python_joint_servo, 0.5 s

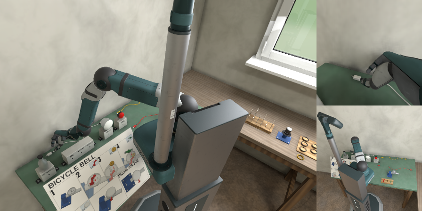R joints -50 71 91 -35 44, 459 522 42, -7 56 -83, 96 27 10, 11, tips 15 28 124, 15 65 126, 6 44 74. Torso joints 743. Camera -432 452 953, 66 -43 -61, -49 -87 9
arm.servo_j([-0.865, 1.241, 1.587, -0.610, 0.766])
arm.gripper.move(0.011)
arm.move_thumb(0.015, 0.028, 0.124)
arm.move_index(0.015, 0.065, 0.126)
arm.move_middle(0.006, 0.044, 0.074)
torso.move(0.743)

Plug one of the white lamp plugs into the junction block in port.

arm.servo_j([-0.892, 1.340, 1.448, -0.569, 0.765])
arm.move_thumb(0.015, 0.028, 0.125)
arm.move_middle(0.006, 0.043, 0.074)
